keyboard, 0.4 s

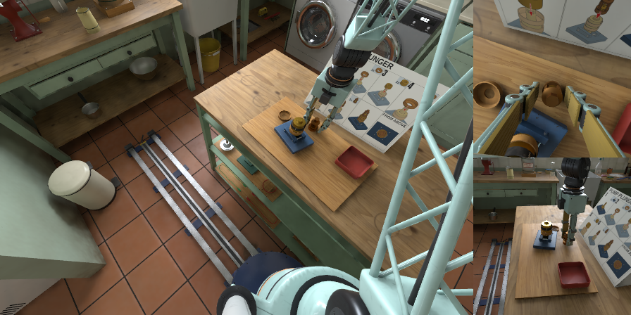R 349 716 585, 0 100 0, 77 0 -63, 56. Camera 1578, 0 87 50, 100 0 0

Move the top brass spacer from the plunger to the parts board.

> r9 z5
